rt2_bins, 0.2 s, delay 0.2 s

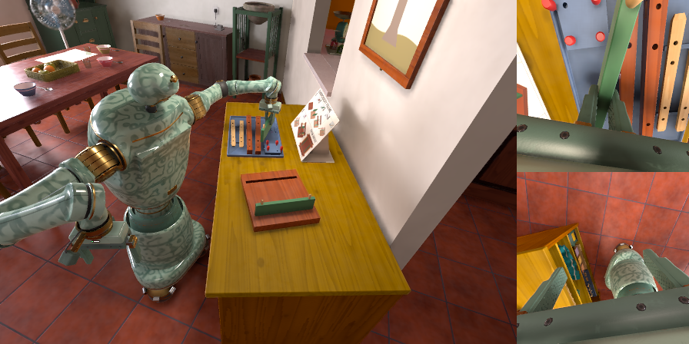R 387 -425 230, 0 0 -100, -86 -51 0, 110. L 342 602 133, -1 1 -100, -98 -18 0, 15. Base. Camera 855 -600 851, -32 70 -64, 88 46 6

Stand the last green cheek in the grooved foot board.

0 128 128 128 128 128 128 0 146 97 128 129 128 102 255 128 128 128
